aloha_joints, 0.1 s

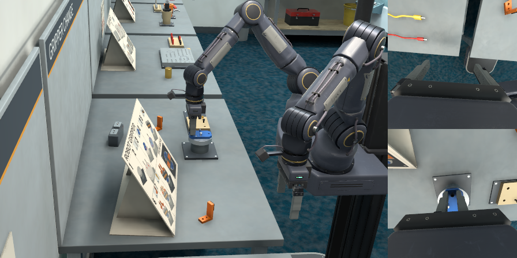R joints -4 43 6 95 -32 50 31, 496 -148 94, 0 0 -100, 0 -100 0, 19. L joints 14 9 -31 99 -11 60 -40, 321 502 207, 0 0 -100, 0 -100 0, 110. Torso joints 579. Base. Camera 714 1537 921, -12 -89 -43, -99 11 5
[0.251, 0.162, -0.538, 1.721, -0.193, 1.041, -0.696, 1.00, -0.076, 0.745, 0.097, 1.663, -0.557, 0.868, 0.543, 0.18, 0.579, 0.000, 0.000, 0.000]

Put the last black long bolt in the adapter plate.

[0.252, 0.162, -0.538, 1.722, -0.192, 1.040, -0.696, 1.00, -0.078, 0.734, 0.100, 1.663, -0.552, 0.879, 0.540, 0.18, 0.579, 0.000, 0.000, 0.000]
